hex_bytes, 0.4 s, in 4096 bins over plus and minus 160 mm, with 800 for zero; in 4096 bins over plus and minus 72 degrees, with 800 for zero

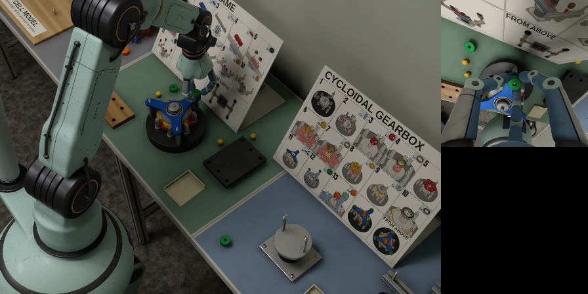R -71 1158 1036, 0 100 0, 50 0 -87, 24, tips 0 -19 146, 19 7 146, -15 13 147. Base. Camera 1265, 0 81 59, 100 0 0

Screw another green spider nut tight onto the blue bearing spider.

7729A36EC8008026FEC058007C480382D8378027BA7FF801800800800
